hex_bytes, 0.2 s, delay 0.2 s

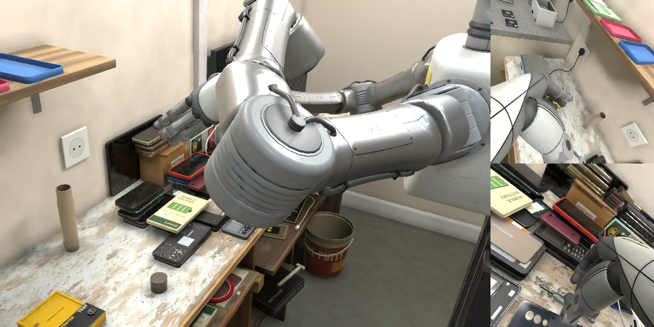R 55 669 1185, 0 100 0, -90 0 44, 7, tips 17 34 122, 18 68 123, 7 47 80, -11 44 71. L -91 303 786, -50 55 66, 60 -32 73, 104, tips 9 10 133, 25 -112 135, 7 -113 135, -11 -113 131. Camera 710, 2 46 89, 100 -5 0

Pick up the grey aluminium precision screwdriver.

8047EA87E800800800EE4800800800800800800800800800800800800800800800800800800000800800800800800800800800800800800800
